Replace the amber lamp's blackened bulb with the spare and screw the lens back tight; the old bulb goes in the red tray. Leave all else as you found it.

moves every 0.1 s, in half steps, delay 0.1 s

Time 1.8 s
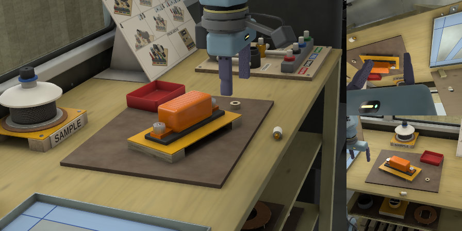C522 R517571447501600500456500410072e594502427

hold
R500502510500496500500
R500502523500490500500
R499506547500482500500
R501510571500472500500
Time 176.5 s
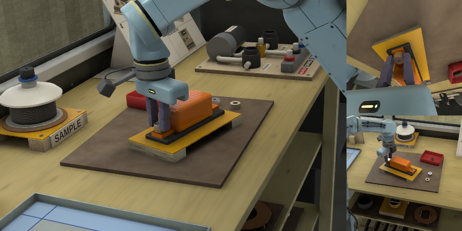C522 R487602494500600500444500583022e533522432

R497502500500488500504
R492502497500422500500
R490500493500388500500
R493498490500386500500
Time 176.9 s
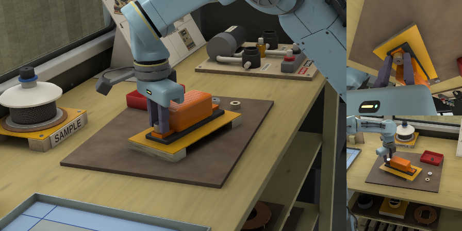C522 R487602494500600500441500581026e533522433

R496498489500406500500
R500500493500442500492
R503500500500514500500
R504500508500580500500
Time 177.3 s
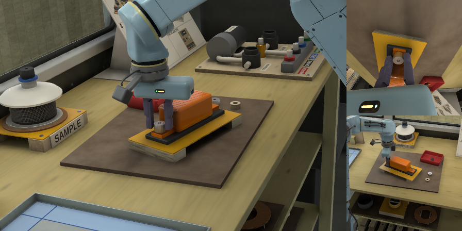C522 R486602492500600500404500527023e538519437

R507500510500614500500
R507500510500618500494e467520467
R507500508500594500500
R506500505500564500500
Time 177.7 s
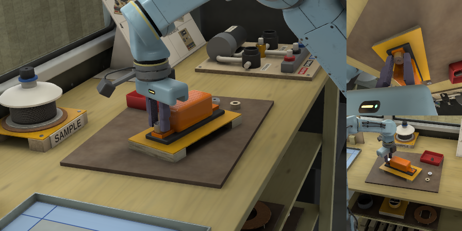C522 R487602494500600500445500583023e533522432

R503500502500536500500
hold
hold
R496500499500450500510
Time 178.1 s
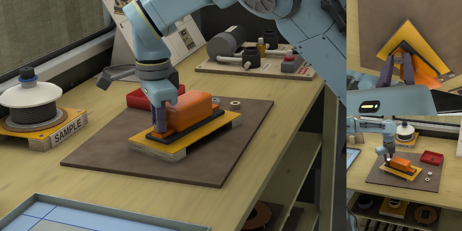C522 R488602494500600500473500596023e531524430

R490502497500402500504
R489500492500382500500
R491500488500386500500
R497498488500406500500
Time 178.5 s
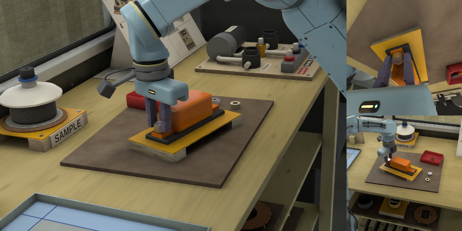C522 R486602493500600500425500566027e535521435

R502500491501442498492
R504500498500514500500
R504500508500582500500
R506500512498612499500e469520471
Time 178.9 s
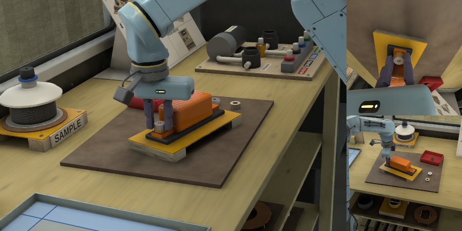C522 R486602492500600500406500535023e538519437

R507500510500614500494
R507500508500596500500
R505500504500560500510
R497500500500486500504
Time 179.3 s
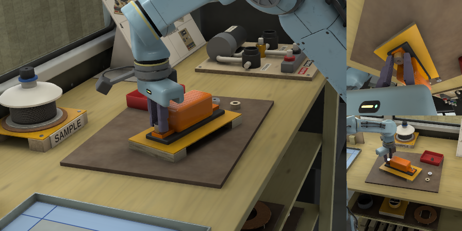C522 R488602494500600500458500591023e532523431

R492500497500418500500
R490500493500386500500
R493500490500384500500
R497500490500406500500
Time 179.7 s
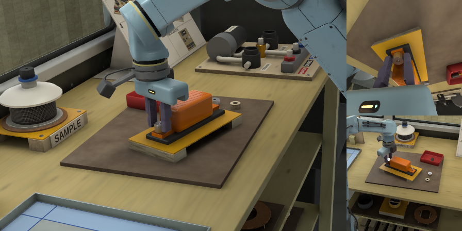C522 R487602493500600500425500566027e535521435

R503500492500442500492
R503500500500514500500
R502500507500582500500
R503500510500612500500
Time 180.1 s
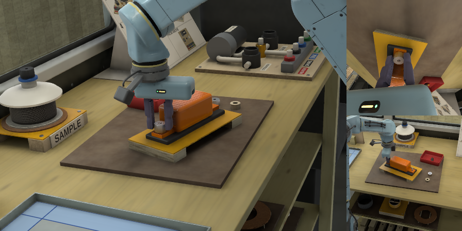C522 R487602492500600500406500534023e538519437

R506500509500616500494e467520467
R505500506500596500500
R505500504500560500510
R497500500500486500504
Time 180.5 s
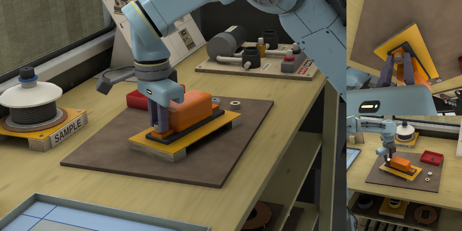C522 R488602494500600500458500591022e532523431

R492500497500418500500
R490500493500386500500
R493500490500384500500
R498500489500406500500
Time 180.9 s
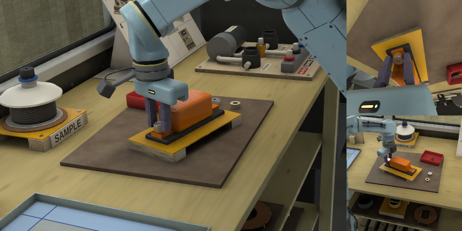C522 R487602493500600500425500566026e535521435

R503500492500440500492
R503500500500514500500
R502500507500582500500
R506500509500614500500
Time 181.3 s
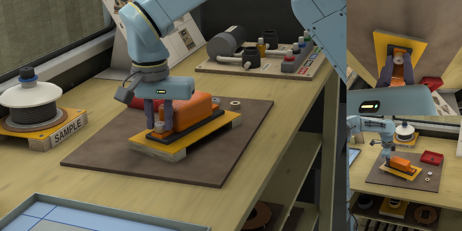C522 R486602492500600500406500534023e538519437

R506500509500614500494e469520469
R507500508500594500500
R504500505500556500510
R499500502500486500504
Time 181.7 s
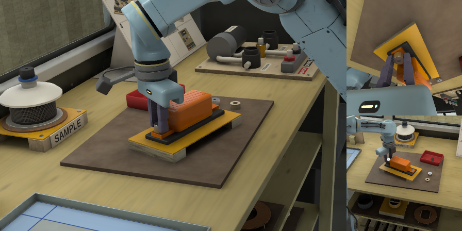C522 R488602494500600500458500591022e532523431

R492500497500420500500
R490500493500386500500
R492500491500384500500
R497500490500406500500
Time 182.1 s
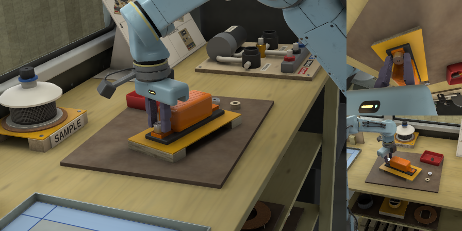C522 R487602493500600500425500566026e535521435

R502500491501442498492
R504500498500514500500
R502500507500580500500
R504500511500612500500
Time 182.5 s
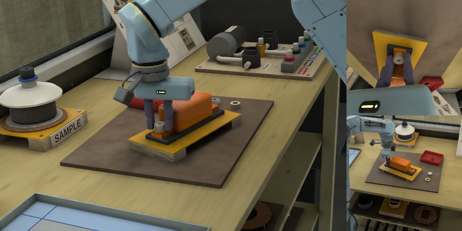C522 R487602492500600500406500535022e538519437

R506500509499614502495e469520469
R507500508499594502500e473518472
R504500505500560500510
R497500500500486500504
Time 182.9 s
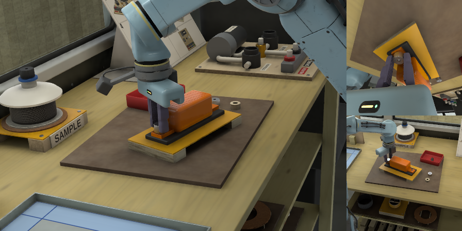C522 R488602494500600500458500591022e532523431

R491500498500418500500
R492500494500388500500
R493500490500384500500
R498500489500408500500
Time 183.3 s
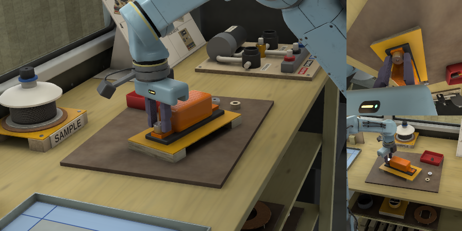C522 R487602493500600500425500566026e535521435

R503500492500442500492
R503500500500514500500
R502500507500582500500
R504500511500614500500
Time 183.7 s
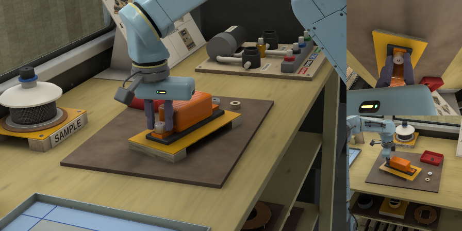C522 R487602492500600500406500534023e538519437

R506500509500614500494
R505500506500594500500e473518472
R504500505500560500510e482514481
R497500500500488500504
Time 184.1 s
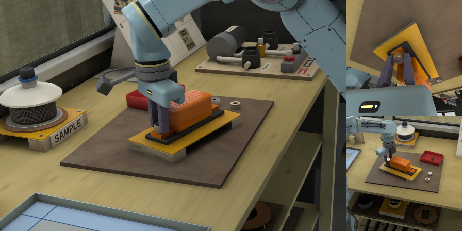C522 R488602494500600500458500591022e533523432

R492500497500418500500
R492498494500388500500
R493500490500386500500
R498500489500406500500
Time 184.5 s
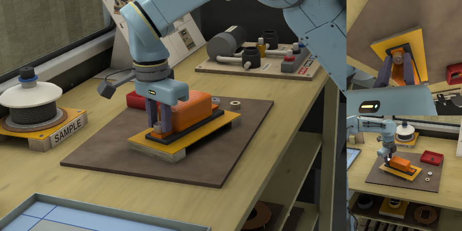C522 R487602493500600500425500566026e535521435

R502500491500440500492
R503500500500514500500
R502500507500582500500
R506500509500614500500e470516470
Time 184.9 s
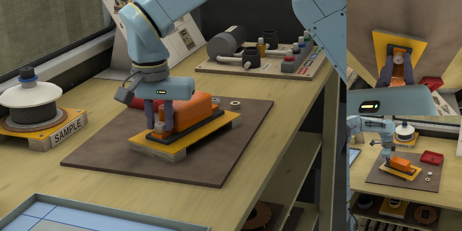C522 R487602492500600500406500534023e538519438

R506500509500616500494
R505500506500594500500
R504500505500564500500
R503500502500536500500
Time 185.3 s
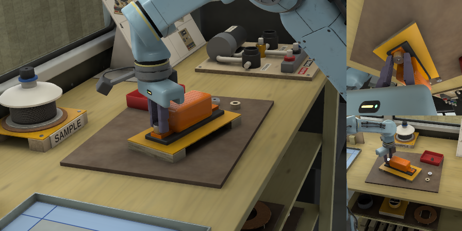C522 R488602494500600500458500591023e533523432

hold
hold
R494500498500452500510
R486500495500402500504
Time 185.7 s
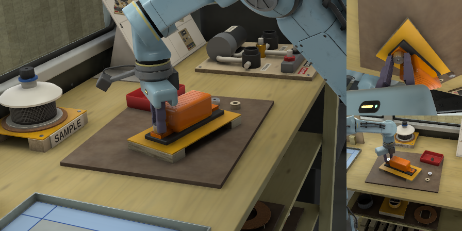C522 R488602494500600500473500596023e532523430

R487500490500382500500
R491500488500384500500
R497498490500408500500
R500500493500444500492
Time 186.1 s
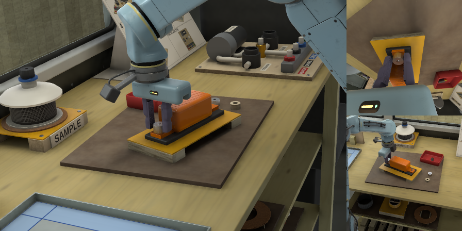C522 R486602492500600500413500548027e537520437

R504502501500514500500
R504506508500582500500
R506506509500614500500e467518470
R507506510500618500494e467522467
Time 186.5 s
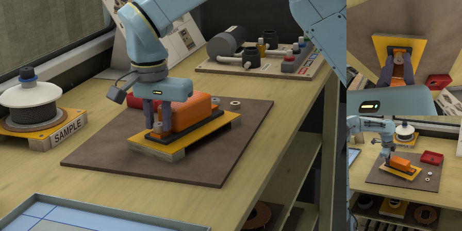C522 R486602492500600500414500551022e537520436

R508506506500596500500e474518475
R505506504500560500510e484512485
R499504502500490500504
R492502497500422500500
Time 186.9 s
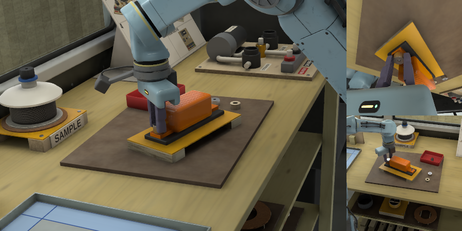C522 R487602494500600500465500594022e532523431

R492496494500388500500
R493496490500386500500
R496498489500408500500
R502500491500444500492
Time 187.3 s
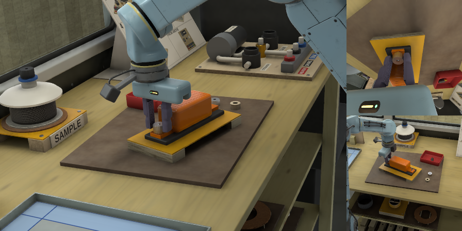C522 R486602492500600500412500548026e537520437

R504504501500514500500
R504506508500582500500
R504506511500612500500e467518470
R507506510500618500495e467522467
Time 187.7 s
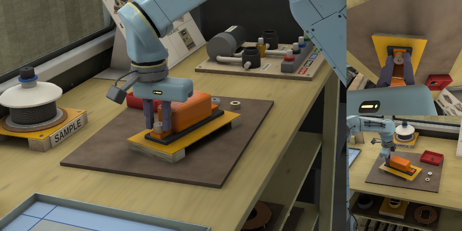C522 R486602492500600500414500551022e537520437

R507506508500596500500e474518475
R506506505500568500510e481514483
R503506502500522500504
R499504502500484500500
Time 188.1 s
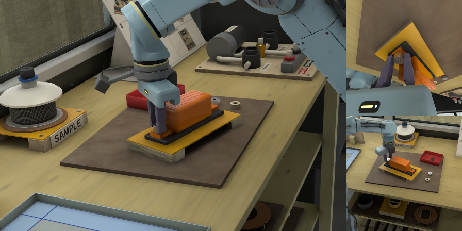C522 R487602494500600500466500594023e532523431

R497498500500466500500
R494496498500462500500
R494498498500462500500
R496498499500456500500
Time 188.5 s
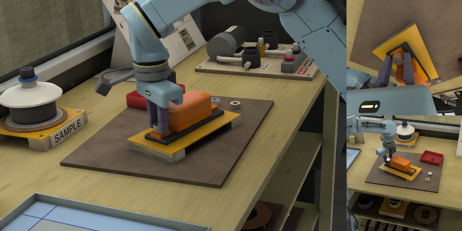C522 R487602493500600500448500586026e533522433

R496500495500428500500
R496500489500402500500
R498500489500410500500
R502500491500442500492
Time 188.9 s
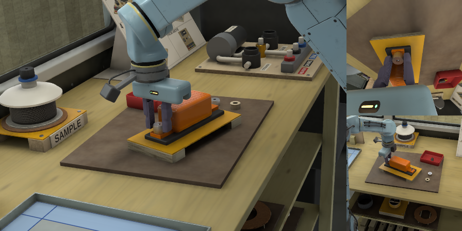C522 R486602492500600500413500549026e537520437

R503502500500514500500
R502504507500580500500
R504506511500612500500
R506506509500616500500
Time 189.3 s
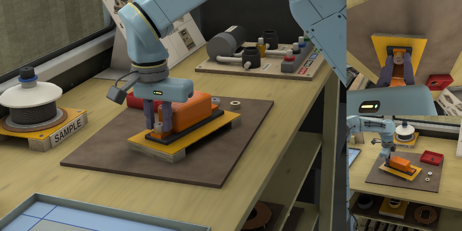C522 R486602492500600500414500552023e537520436

R505504506500596500494e471520473
R504504505500566500510
R500504503500520500504
R497502500500484500500
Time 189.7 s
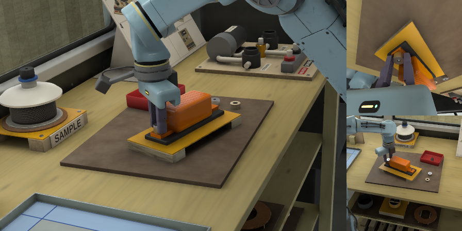C522 R487602494500600500466500594026e532523431

R497498500500466500500
R496498499500462500500
R496498499500460500500
R495498496500456500500
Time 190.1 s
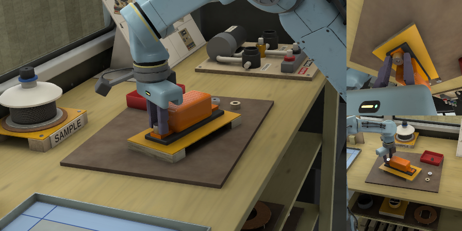C522 R487603494500600500449500586026e533522433

R495498494500428500500
R496498489500404500500
R497498490500410500500
R500500490500440500492
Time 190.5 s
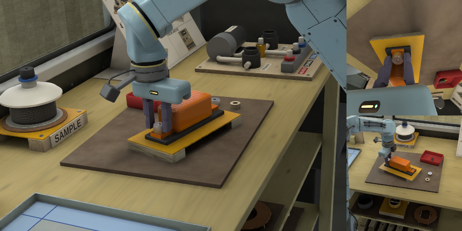C522 R486602492500600500413500550026e537520437

R503504500500512500500
R504506508500582500500
R504506511500612500500
R507506510500616500500e469520469
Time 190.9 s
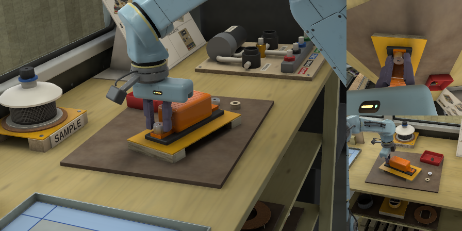C522 R486602492500600500415500552023e537520437

R507506508500596500494e471520473
R504506505500562500510
R499504502500488500504
R491502498500422500500
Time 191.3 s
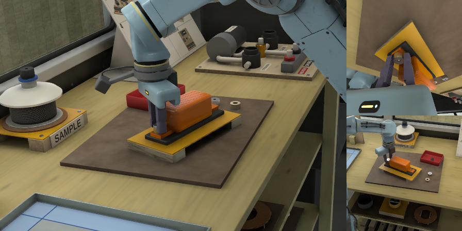C522 R487602493500600500465500594023e532523431

R492496494500390500500
R493496490500386500500
R496498489500406500500
R500500493500442500492
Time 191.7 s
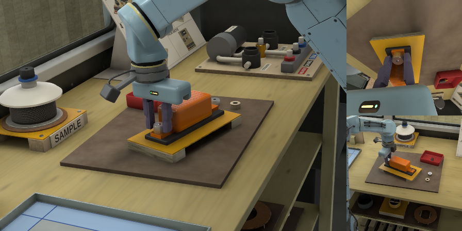C522 R486602492500600500413500549027e537520437

R503504500500514500500
R504506508500582500500
R506506509500614500500
R508506509500618500494
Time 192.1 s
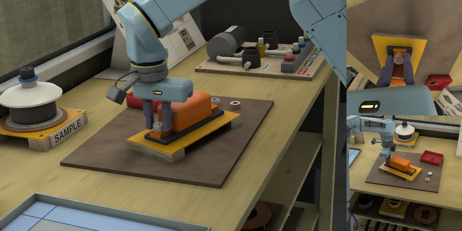C522 R486602492500600500414500551023e537520437

R508506506500596500500e472518471
R506506505500566500510
R502506501500522500504
R498502499500484500500
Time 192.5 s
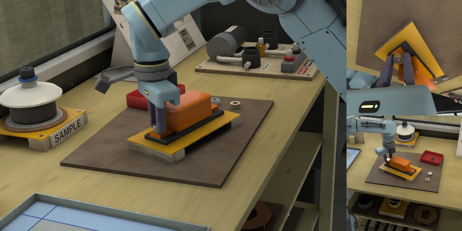C522 R487603494500600500466500594025e532523432

R496496499500466500500
R496496499500462500500
R496498499500460500500
R496498499500456500500
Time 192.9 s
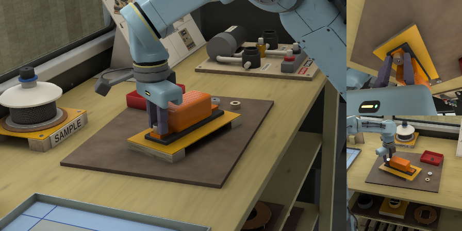C522 R487603493500600500449500586026e533522433

R495498494500428500500
R496500489500402500500
R498500489500410500500
R500500493500446500492
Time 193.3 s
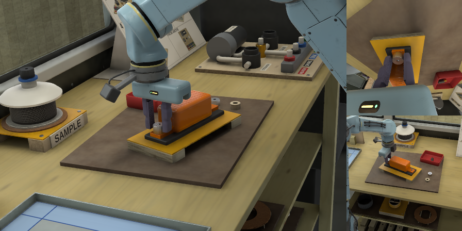C522 R486602492500600499412500548026e537520437

R503502500500516500500
R504506508500580500500
R504506511500614500500
R507506510500614500500
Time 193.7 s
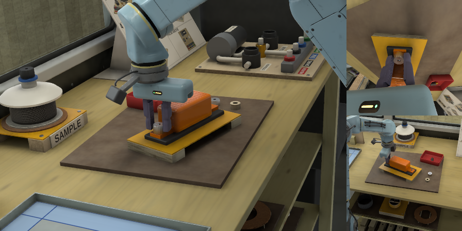C522 R486602492500600500414500552022e537520437

R505506506500580500495
R505506504500542500500
R503506502500524500500e488508489
R503506502500522500500
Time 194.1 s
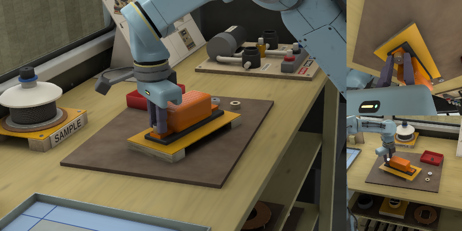C522 R487602493500600500457500590022e534522433

R502506501500520500500
R502506501500518500500
R502506501500512500500
hold
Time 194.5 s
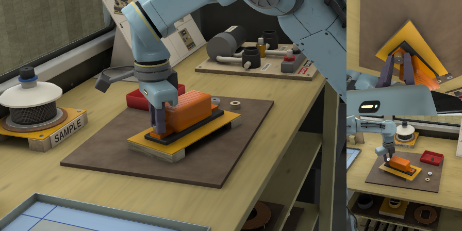C522 R488602494500600500470500595022e532523431

hold
R498502503500486500510
R493500502500464500505
R491498498500432500500
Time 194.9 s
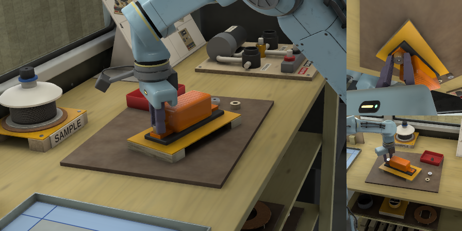C522 R487602494500600500468500595025e532523432

R493498492500404500500
R494500491500392500500
R496500489500398500500
R497500490502424501500
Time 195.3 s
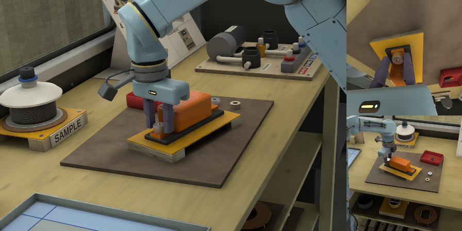C522 R486602493500600499418500557031e536520437

R502500494500456500488
R502506497
R502510501500502500500
R500512503500524500500
